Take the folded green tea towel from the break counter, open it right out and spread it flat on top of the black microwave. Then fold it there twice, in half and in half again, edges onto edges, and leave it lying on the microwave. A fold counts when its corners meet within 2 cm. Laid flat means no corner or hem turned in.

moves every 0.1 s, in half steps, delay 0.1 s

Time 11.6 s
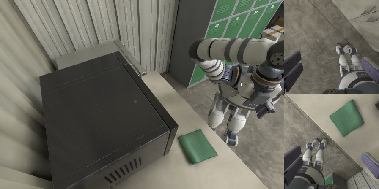C551 R582608317500600500404500527120e556582370 L689608289500600500404500527120e740583319

hold
R501490502498500501500 L501490502498500501500
R502470506e510468518 L502470506e501468521
R503452509496500501500e525434536 L501452510496500501500e497434543
R503444509e539414548 L501446510e493414561
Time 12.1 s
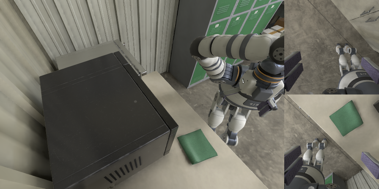C551 R583601319499600498404500527120e559575374 L689601290499600498404500527120e739576324

R501460502e551416544 L501462502e480416561
R497478491502500499500e558426534 L499478490502500499500e470426556
R493502485504500499500e544454513 L497502484504500499500e470456531
R494516487e520486498 L497514486e481488506
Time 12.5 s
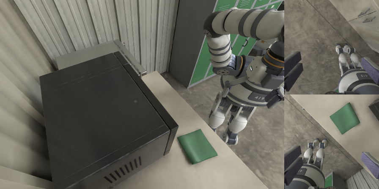C551 R583595319500600500404500527120e569560381 L689595290499600499404500527120e734561335

Re504500494
hold
R502492506498500501500 L502494506
R501500502500498500494
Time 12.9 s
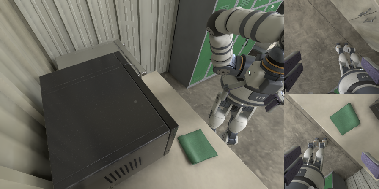C551 R582596318500600500404500527120e570560380 L689596289500600500404500527120e733561335

R496514493500476500500
R492528488500450500488
R490534489500436500500
R490532489498434501486
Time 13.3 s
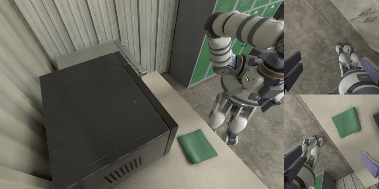C551 R581602316500600501400500496108e567563378 L689597289500600500404500527120e733561335

R490534489498434501500
R489534487500434500494e470528487
R488534489500434500500
R487534487500434500495
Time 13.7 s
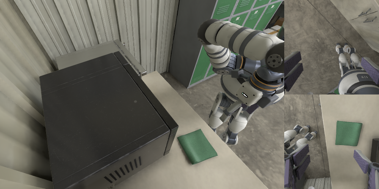C551 R578609313500600500414500449096e561568376 L689597289500600500404500527120e734561335

R490534489498434501500
R490534489498434501495
R490534489500434500500
R489534487500434500494
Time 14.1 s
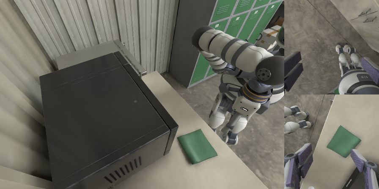C551 R576617310500600500449500414085e557573374 L689597289500600500404500527120e734561335

R489534487500434500500e482528483
R489534487500434500495e482528485
R489534487500434500500e485526486
R489532487501434502494e489520487
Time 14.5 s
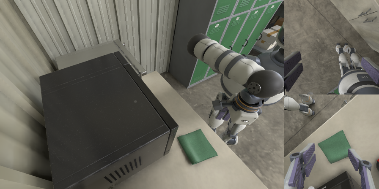C551 R574624307500600500496500400073e553579370 L689597289500600500404500527120e734561335

R487534487503436501500e489522487
R487532487501434502495e491522490
R487536487501434502500e487528487
R489532487500434500494e490524489
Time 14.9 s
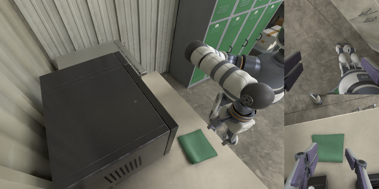C551 R571632304499600501549502413059e551584367 L689596289500600500404500527120e734561335

R489536487502434499500
R489536487503434501495
R489534487501434502500
R490532489501436502500
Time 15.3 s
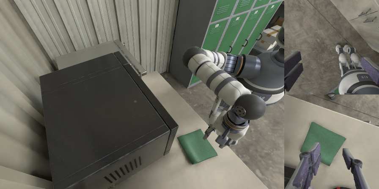C551 R568640302497600502584503446050e550588365 L689597289500600500404500527120e734561335

R494520494500458500500
R497508497
hold
hold
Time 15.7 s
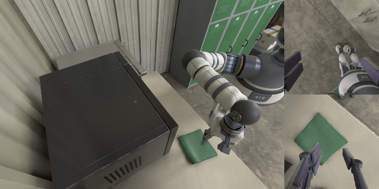C551 R568642301498600502590503457050e549590364 L689597289500600500404500527120e734561335

R504524499
R507548496
R507558496
R507554496e493524492
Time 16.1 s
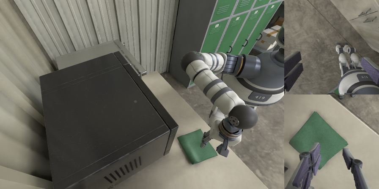C551 R569650300497600502590503457050e548592363 L689597289500600500404500527120e734561335

R504542499e494520494
R502528499e495514497
R500520500
R500518500
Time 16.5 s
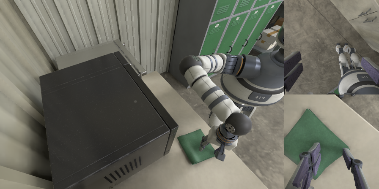C551 R569658300497600502590503457050e547596362 L689596289500600500404500527120e734561335

R500512500
R500504500 L500500500
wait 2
R500502500500500500490
R500504500500500500480
hold
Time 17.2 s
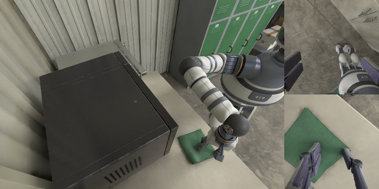C551 R569659300498600501590503457050e547597362 L689597289500600500404500527120e734561335

hold
hold
hold
hold
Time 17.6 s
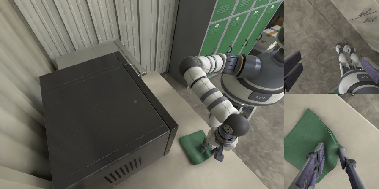C551 R569659300498600501590503457030e547597362 L689596289500600500404500527120e734561335

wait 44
R498504501501500502491
hold
hold
hold
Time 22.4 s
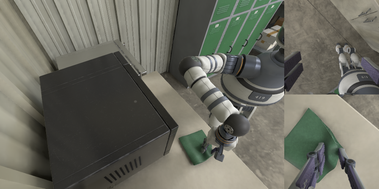C551 R569659300497600501590503457021e547596362 L689596289500600500404500527120e734561335

hold
hold
R500504500500500500492
hold
hold
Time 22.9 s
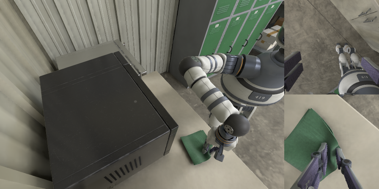C551 R569659300497600501590503457013e547596362 L689596289500600500404500527120e734561335

hold
R499504498500500500493
R499504498500500500493
R500502500500500500495
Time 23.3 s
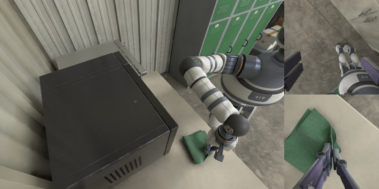C551 R569659300497600501590503457003e547597362 L689596289500600500404500527120e734561335

hold
hold
hold
hold
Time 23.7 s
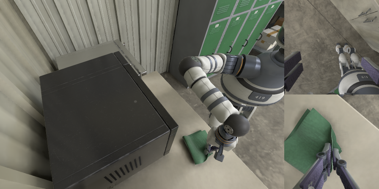C551 R569659300497600501590503457002e547596362 L689596289500600500404500527120e734561335

hold
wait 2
R494478502
R491456503
R489444506
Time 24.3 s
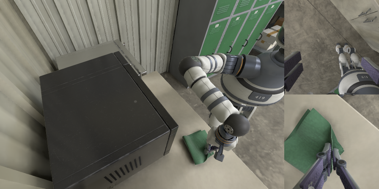C551 R569656300497600501590503457002e547595363 L689597289500600500404500527120e734561335

R491448505
R494468502
hold
hold
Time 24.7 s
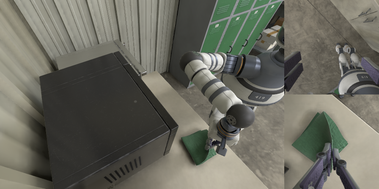C551 R567647301497600501590503457002e548592364 L689596289500600500404500527120e734561335

R500500500
R497494503498502501500
R480464517491520505500
R465432533482540508500e477484563
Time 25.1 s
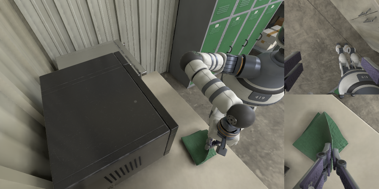C551 R565644302496600499588503452002e547591367 L689597289500600500404500527120e734561335

R458414544476550510500
R456414544476552510500
R455414542476550510500
R454414540476550510500
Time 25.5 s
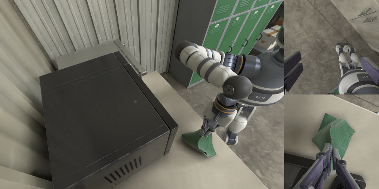C551 R558628310487598485568498427002e543587383 L689596289500600500404500527120e734561335

R455414542476552510500
R458414539478552509500e502486537
R470420523477556501500e508482518
R480428504477558493500
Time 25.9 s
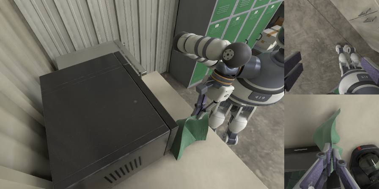C551 R548608319473593474532483407002e543584391 L689596289500600500404500527120e734561335

R487430494473558490500
R489430493473558488500
R490430495473558488500
R489432493473558490500
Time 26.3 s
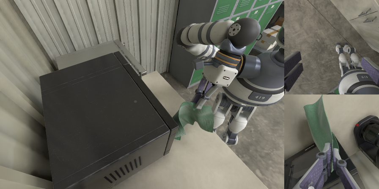C551 R546595318469590470494467406002e548577391 L689596289500600500404500527120e734561335

R489432493472556490500
R490434495473556488500e526474489
R491448497471562482500e522480489
R493466498470566478500e515486495
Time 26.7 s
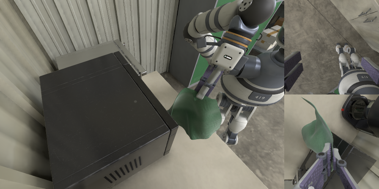C551 R544580317464587466453452426002e554571388 L689596289500600500404500527120e734561335

R493474498469566477500
R494474500468566475500
R494476500470568472500
R494474500470568474500
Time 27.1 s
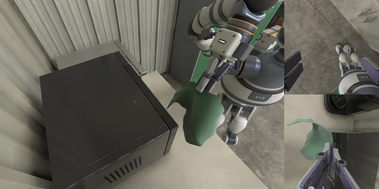C551 R542574317463586465418452470002e557568388 L689596289500600500404500527120e734561335

R494474500470568474500
R494474500468568475500e513492494
R494474500468566475500
R494476500468566475500
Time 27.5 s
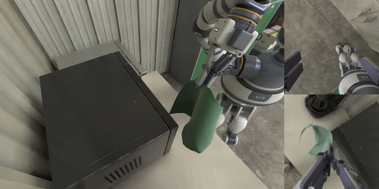C551 R541569317462585465408469524002e560565386 L689596289500600500404500527120e734561335

R496474499468568475500
R496476499468566475500
R494484502467564475500e503498495
R493494504464564474500e487508504
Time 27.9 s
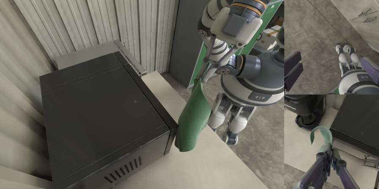C551 R540564317460585464428496570002e563563385 L689596289500600500404500527120e734561335

R493498504464562474500e484510508
R495496504464562474500e486510509
R497498503464562474500
R495500504464564474500e488508508
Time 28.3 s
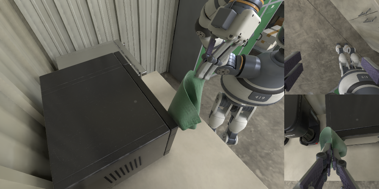C551 R538563318458581460475532591002e561565387 L689596289500600500404500527120e734561335

R493498504464562474500
R493498504464562474500e491508505
R496498506464562474500e491508503
R495498504464562474500
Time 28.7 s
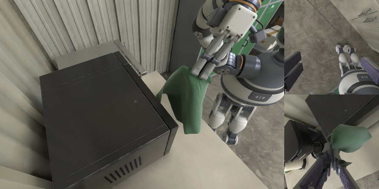C551 R537563319454579459524555580002e558567388 L689597289500600500404500527120e734561335

R496496506462564475500
R495500504467558477500e496506501
R497500503478538484500
hold
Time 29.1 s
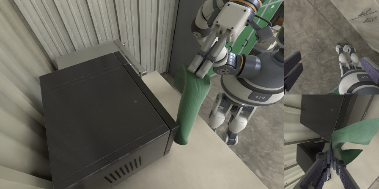C551 R536562320450577460558564551002e558567388 L689597289500600500404500527120e734561335

hold
hold
hold
hold
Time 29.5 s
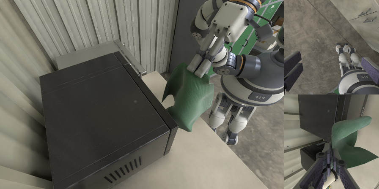C551 R536562320450577460560564548002e558567389 L689596289500600500404500527120e734561335

hold
hold
hold
hold
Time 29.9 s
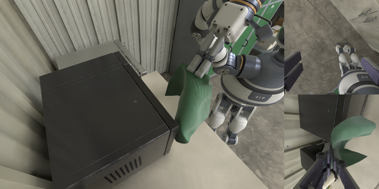C551 R536562320450577460560564548002e558567389 L689596289500600500404500527120e734561335

hold
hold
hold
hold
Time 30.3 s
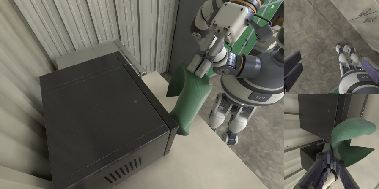C551 R536562320450577460560564548002e558567388 L689596289500600500404500527120e734561335

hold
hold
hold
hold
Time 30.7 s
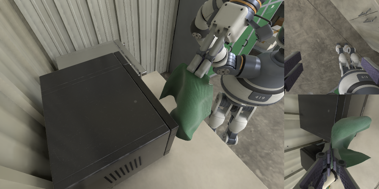C551 R536562320450577460560564548002e558567388 L689596289500600500404500527120e734561335

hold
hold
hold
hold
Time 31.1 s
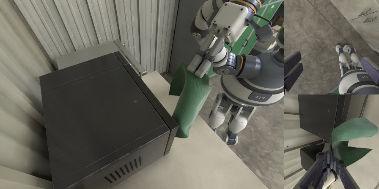C551 R536562320450577460560564548002e558567388 L689596289500600500404500527120e734561335

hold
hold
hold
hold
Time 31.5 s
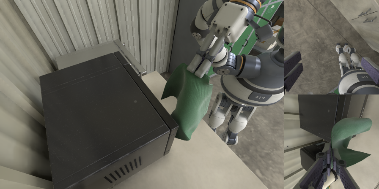C551 R536562320450577460560564548002e558567389 L689596289500600500404500527120e734561335

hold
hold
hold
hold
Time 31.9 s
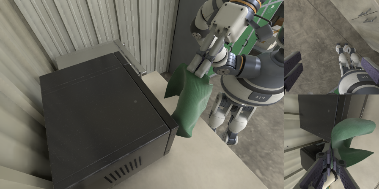C551 R536562320450577460560564548002e558567388 L689596289500600500404500527120e734561335

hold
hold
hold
R487510511494512494500
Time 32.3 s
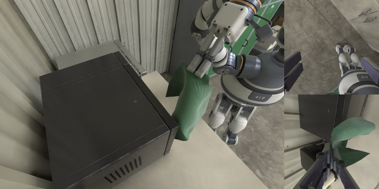C551 R536562320450577460560564548002e558567388 L689596289500600500404500527120e734561335

R474518523487524487500
R467524528487528485500
R469524527487526485500
R471524527487526485500
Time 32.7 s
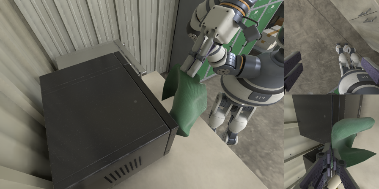C551 R530567325450578461573562530002e553571393 L689596289500600500404500527120e734561335

R469524527489526485500
R463534521494522487500e475528506
R459544509499516492500e474534504
R457550504501512496500
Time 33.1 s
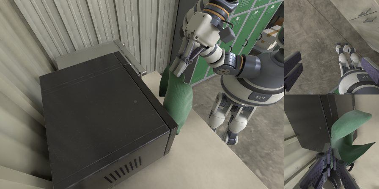C551 R523574329451580465581556515002e547577395 L689596289500600500404500527120e734561335

R455550504501510496500
R456548506501510496500
R454546502503510497500
R447534480503508501500
